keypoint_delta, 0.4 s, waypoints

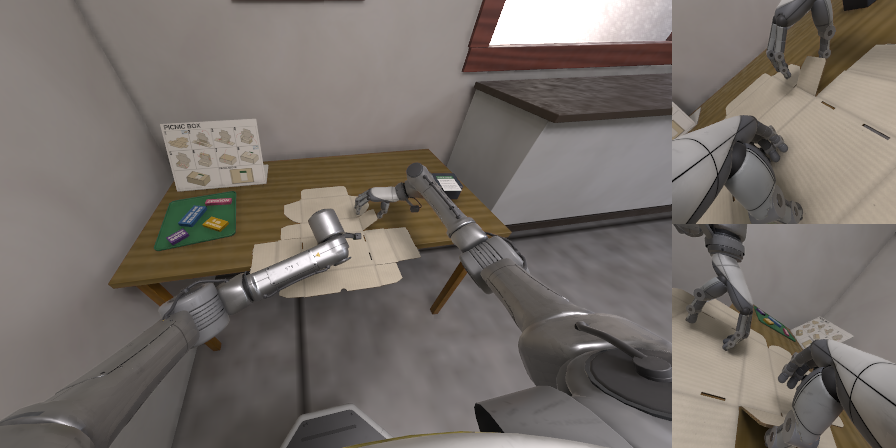R 120 585 657, -35 93 9, -91 -37 19, 60, tips 12 9 134, 25 85 136, 6 85 135, -11 84 131. L -10 623 505, 1 100 -9, 1 -9 -100, 67, tips 12 -11 134, 26 -98 135, 6 -91 135, -11 -92 131. Base. Head -11 44. Camera 1445, 0 70 72, 100 0 0

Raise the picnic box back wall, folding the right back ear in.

R465492500516491496575535466t503526497i499486498m500490499r500496500 L499518506497493475497505500t500500500i501488499m500488502r500500500 B500500500
